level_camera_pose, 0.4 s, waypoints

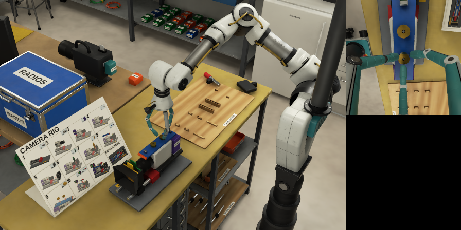R -33 1104 1213, 0 100 0, -35 0 94, 23, tips 0 -16 199, 20 10 200, -14 8 200. Base. Camera 1300, 0 64 77, 100 -1 0
R492776553500600500465500594023t500500500i500500500m500500500 B500500500

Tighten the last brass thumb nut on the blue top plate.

R491776554500600500441500581035t500492500i501502499m493504500
